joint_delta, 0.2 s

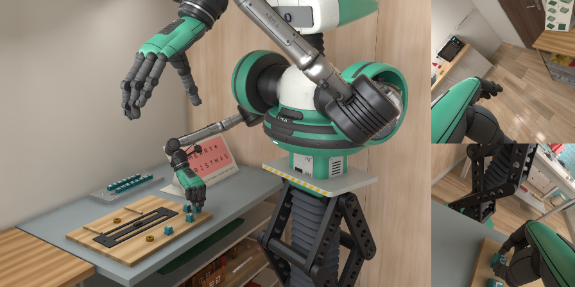R joints -49 43 31 110 88 -89 -111, 153 -392 49, 0 1 -100, -16 99 1, 4, tips 15 32 124, 16 60 125, 6 44 65, -9 41 57, -21 40 52. L joints 98 38 -50 75 62 -103 26, 562 248 575, 0 0 -100, -100 0 0, 96, tips 15 12 123, 21 -106 124, 4 -106 125, -13 -107 122, -28 -104 102. Torso joints 423. Base. Camera 875 902 728, -51 -81 -29, -84 54 -3

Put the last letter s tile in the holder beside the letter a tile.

R479483566530525485554496t502517495i503483494m500501498r499501499l500501499 L501500500500500500500500 B500500500
